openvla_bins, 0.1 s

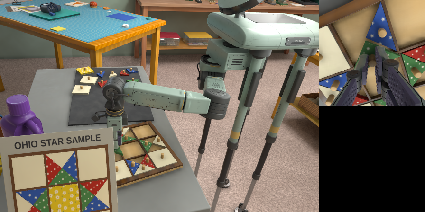R -173 148 1013, -7 84 53, -7 -54 84, 10. Base. Camera 750, 7 -84 -53

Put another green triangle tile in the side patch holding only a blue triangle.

128 131 130 128 128 128 1 128 128 128
